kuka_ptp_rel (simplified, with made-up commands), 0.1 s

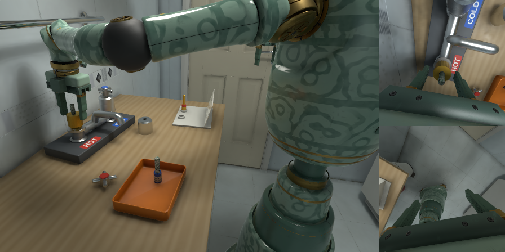R joints 92 54 -88 117 -127 111 -153, 414 -232 203, 0 0 -100, 0 -100 0, 110. L joints 53 71 -47 68 108 -104 -30, 439 604 122, 3 3 -100, -82 -58 -4, 60. Torso joints 393. Base. Camera -266 698 409, 72 -53 -45, -58 -81 3

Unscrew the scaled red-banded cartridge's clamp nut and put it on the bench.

L: PTP_REL {A1 -0.03, A2 -0.96, A3 -0.08, A4 -1.74, A5 0.16, A6 -0.20, A7 -0.77}
